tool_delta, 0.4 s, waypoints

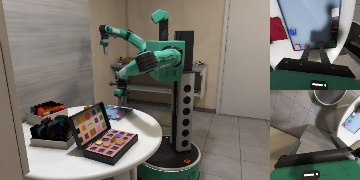R -264 152 1894, 0 100 0, 24 0 -97, 110. L -93 468 1385, 0 100 -1, 67 1 75, 36. Base. Camera 1258, 0 25 97, 100 1 0

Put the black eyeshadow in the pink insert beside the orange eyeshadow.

R500499500500500500500 L554570513500501483500 B500500500
